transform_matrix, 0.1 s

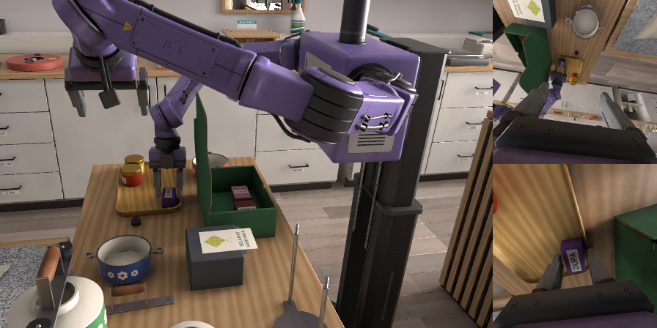R 498 -46 35, 1 19 -98, -100 6 0, 47. L 580 250 372, 0 -59 -81, 100 1 0, 94. Base. Camera 477 998 603, -16 -89 -42, -99 16 3
right matrix: -0.062 -0.998 0.012 0.498 -0.980 0.063 0.189 -0.046 -0.190 0.000 -0.982 0.035; gripper: 0.047
left matrix: -0.005 1.000 0.002 0.580 0.808 0.005 -0.589 0.250 -0.589 -0.001 -0.808 0.372; gripper: 0.094
base: 0.000 0.000 0.000

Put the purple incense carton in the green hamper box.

right matrix: -0.062 -0.998 0.012 0.498 -0.980 0.064 0.189 -0.046 -0.190 0.000 -0.982 0.035; gripper: 0.044
